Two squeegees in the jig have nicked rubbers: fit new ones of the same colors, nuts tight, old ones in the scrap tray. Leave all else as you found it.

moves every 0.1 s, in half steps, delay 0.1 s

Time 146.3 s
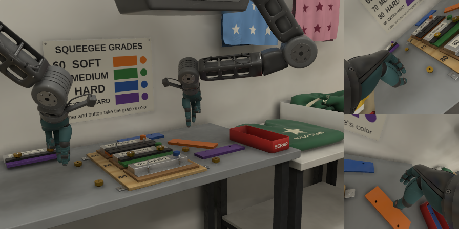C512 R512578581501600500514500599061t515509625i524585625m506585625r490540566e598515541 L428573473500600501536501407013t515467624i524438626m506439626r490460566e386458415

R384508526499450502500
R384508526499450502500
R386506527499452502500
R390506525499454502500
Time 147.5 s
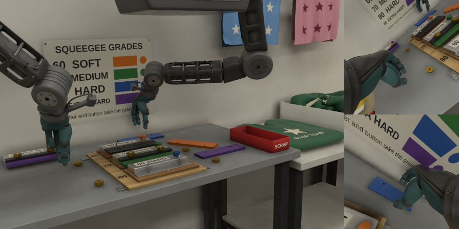C512 R468581591501600500451501587061t515509625i523585625m506585625r490540566e571523560 L429573473500600501536501407013t515467624i524438626m506439626r490460566e386458415

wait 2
R498500503
R497506505
R495522509
R496542507
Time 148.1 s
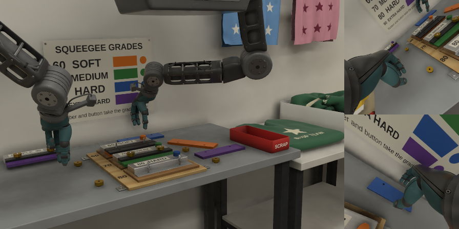C512 R468582591501600500451501587061t515509625i523585625m506585625r490540566e571523561 L428573473500600501536501407013t515467624i524438626m506439626r490460566e386458415

R498558503
R500562500
R500546500
R500526500
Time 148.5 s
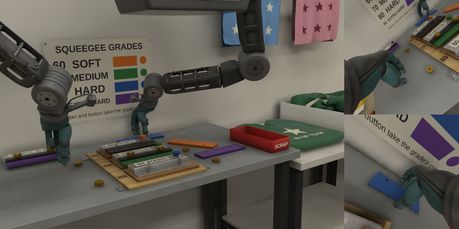C512 R468593592501600500451501587061t515509625i523585625m506585625r490540566e568524559 L428573473500600501536501407013t515467624i524438626m506439626r490460566e386458415

hold
hold
R501506498t500506500i500494500m500494500
Rt500512500i500489500m500489500
Ri500489500
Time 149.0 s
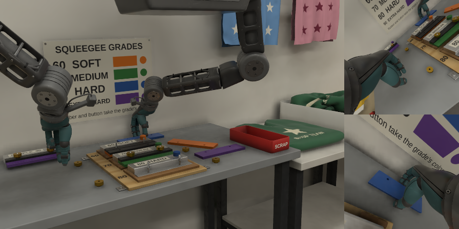C512 R467594592500600500451500587060t515508625i523583625m506583625r490540566e568524559 L428573473500600501536501407013t515467624i524438626m506439626r490460566e386458415

R504506498500500500500t500511500i500495500m500495500
Rt501502500i500499500m500499500
Rt501509499i500497499m500496499r500500498
R503506499t501516498i499493499m500492498r500500497
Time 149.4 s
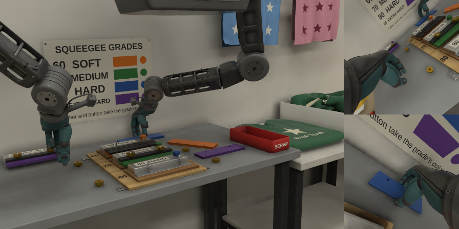C512 R467594592500600500451500587048t515513625i524576626m506575625r490540566e568524559 L428573473500600501536501407013t515467624i524438626m506439626r490460566e386458415

Rt502518497i499492499m500492498r500500497
Rt501520497i499490499m500490498r500500497
Rt501521496m500489497r500500497
Rr500500497
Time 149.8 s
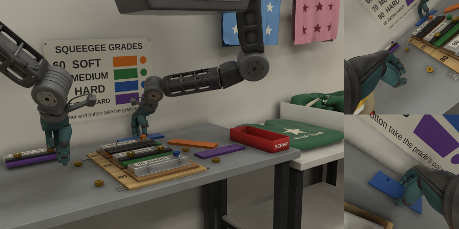C512 R467594592500600500451500587045t515514625i523574625m506574625r490540562e568524559 L428573473500600501536501407013t515467624i524438626m506439626r490460566e386458415

Rr500500497
hold
R503502499r500501497
R503494499
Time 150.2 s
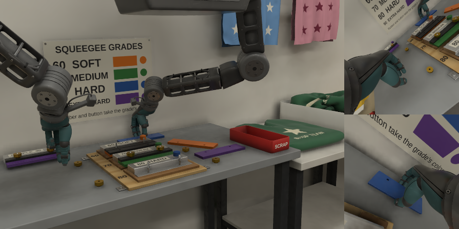C512 R467594592500600500451500587045t515514624i523574625m506574625r490541558e568524558 L428573473500600501536501407013t515467624i524438626m506439626r490460566e386458415

R503470499
R500442500t501520497r500501499e511492513
R499422502e513492517
R501420498e512492514
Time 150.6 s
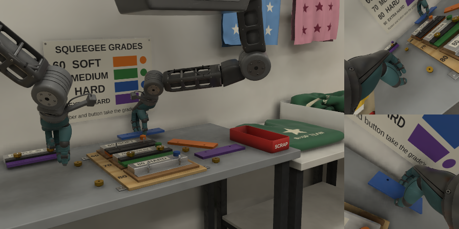C512 R467587592500600500451500587045t515514624i524574626m506574625r490542556e569524559 L428573473500600501536501407013t515467624i524438626m506439626r490460566e386458415

R506440483e512496503 L503500499
R509464461 L507500500
R518488431 L513500498
R526498406 L517500499
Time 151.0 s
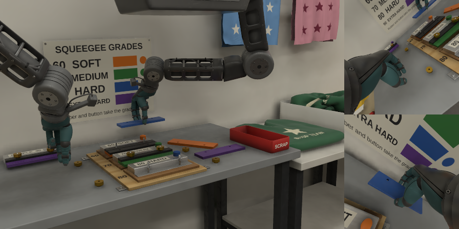C512 R468577589500600500451500587045t515514624i524574626m506574625r490542556e572523560 L429573473500600501536501407013t515467624i524438626m506439626r490460566e387458414

R530504388 L519500500
R531502386500498500500e532502451 L521500501
R531502386e530500455 L521500501
R531502386e527498451 L522500499
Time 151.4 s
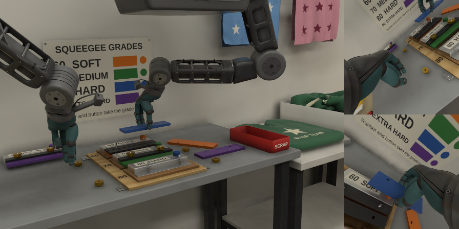C512 R475576566500600500451500587045t515514624i524574626m506574625r490542556e578523551 L433573473500600501536501407013t515467624i524438626m506439626r490460566e389461412

R531502383e523496446 L522500499
R531502383e521496445 L520500498
R532502384500498500500e520494447 L519500500
R532502384e519494446 L521500501
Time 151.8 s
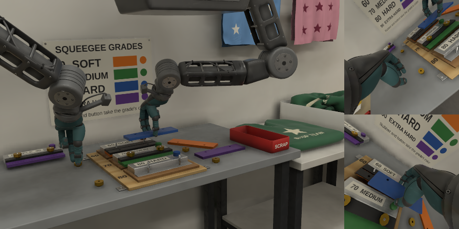C512 R481577542500600500451500587045t515514624i524574626m506574625r490542556e583523540 L437573472500600501536501407013t515467624i524438626m506439626r490460566e391463410

R531502383e516492447 L521500501
R531502386498498499500e511492446 L521500501
R530502385e509490447 L519500500
R531502386e506490448 L521500501
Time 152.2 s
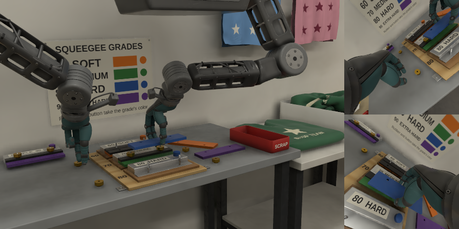C512 R487577519500600500449500586045t515514624i524574626m506574625r490542556e586521530 L441573472499600501536501407013t515467624i524438626m506439626r490460566e394466408

R530504392 L519500500
R527508404 L519500500e507512497
R518514431 L514500499
R510518460500498500500 L509500501
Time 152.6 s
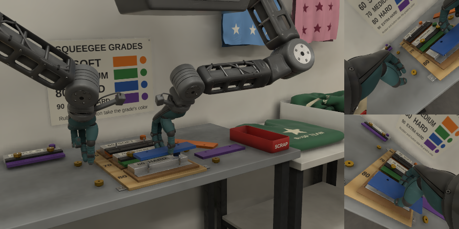C512 R493578499500600500449500586045t515514624i524574626m506574625r490542556e587519520 L445573472500600501536501407013t515467624i524438626m506439626r490460566e397468406

R505514484
L502500501
hold
hold
hold
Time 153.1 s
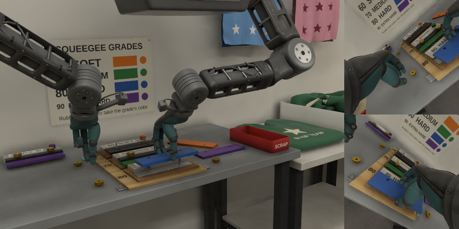C512 R494580495500600500448500586045t515514624i524574626m506574625r490542556e587519517 L446573472500600501536501407013t515467624i524438626m506439626r490460566e397469406

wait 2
R499500502
R497502501501500503500
R496502502502500504500
R497504501
R499506502
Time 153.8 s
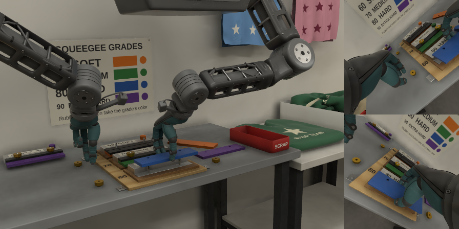C512 R493581495499600501448499586045t515514624i524574626m506574625r490542556e587519518 L446573472500600501536501407013t515467624i524438626m506439626r490460566e397469406

R499508502
R500510500
R500510500
hold
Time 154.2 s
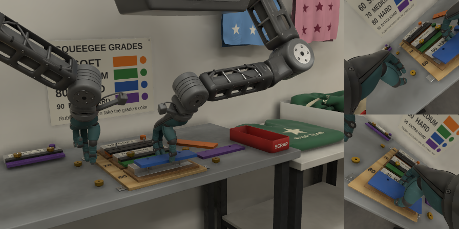C512 R493582496498600501448498586045t515514624i524574626m506574625r490542556e587519518 L446573472500600501536501407013t515467624i524438626m506439626r490460566e397469406

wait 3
R500500500
hold
hold
R500504500
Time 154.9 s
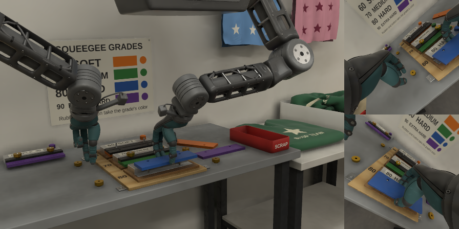C512 R493583496498600501448498586045t515514624i524574626m506574625r490542556e586520518 L446573472500600501536501407013t515467624i524438626m506439626r490460566e397469406

R500508500t501515498i500493499m500492498r500501500
R500510500t500505500i500498500m500497500r500501500
R500510500t500499500i500501500m500501500r500499500
Rt500497500i500503500m500503500r500499500
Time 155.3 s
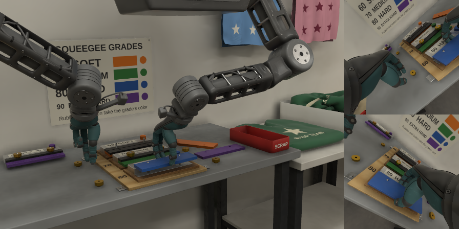C512 R493584496498600501448498586046t514514624i524574626m507574625r490543556e586520518 L446573472500600501536501407013t515467624i524438626m506439626r490460566e397469406

Rt500496500i500505500m500505500
Ri500507500m500507500r500499504
R500498500t501500500r500498506
R500482500r500499507
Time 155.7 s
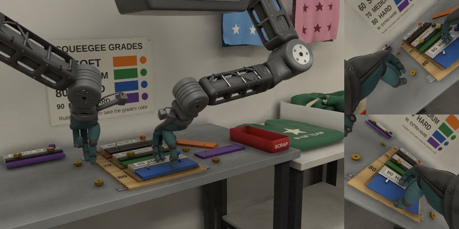C512 R493585496498600501448498586055t514510625i524580626m507580626r490542557e586520518 L446573472500600501536501407013t515467624i524438626m506439626r490460566e397469406

R500466500t500507500i500493500m500493500r500499506
R501456503t500513500i500489500m500488500r500500504 L501500503
R501458510499500502500t500512500i500488500m500488500e509496508 L499500509
R500472535t500511500i500486500m500487500e512498526 L499502532504498498500
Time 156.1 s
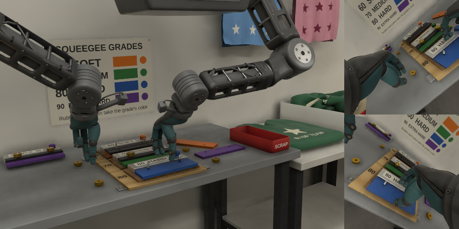C512 R493580496498600501448498586045t515516625i524576626m507576626r490540565e587519517 L446573472500600501536501407013t515467624i524438626m506439626r490460566e397469406

R498492562498500503500t500510500i500493500m500492500 L495506558505496496500
R498504588496500507500t500509500i500493500m500494500 L494508583504492493500
R499506602496500507500t500505500m500497500 L493510596504490493500
R498504611496500507500t500501499i500497499m500498499 L495510602505490491500
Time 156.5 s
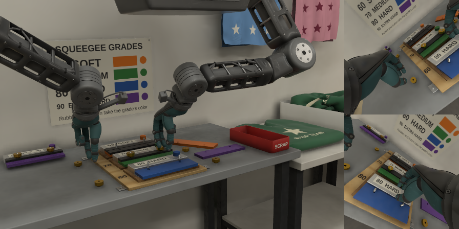C512 R493577506496600499449499586019t515530625i524564626m507563626r490540566e591518525 L445574482502600503539502408013t515467624i524438626m506439626r490460566e400474406

R497504613496502507500t500501499e523490574 L495510602505492491500
R498506611493502508500t500501500m500499500e521486578 L492508603503492490500
R498506611493502508500e520484575 L494508604503490490500
R498506608495500509500e519480570 L495510602505490491500
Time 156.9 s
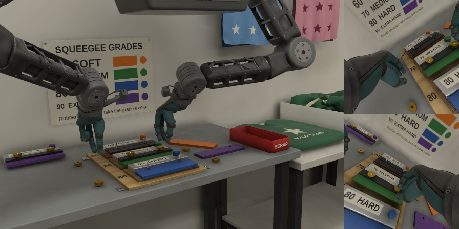C512 R492578528491599495449499586014t515532624i524561625m506561625r490540566e596516539 L444576503508599506545502411013t515467624i524438626m506439626r490460566e407488408

R498506604496500507500e515478565 L496512596504490493500
R499508583497500505500e510480553 L496512577503494495500
R499510560498500503500 L496512556503496495500
R499512529 L496510526
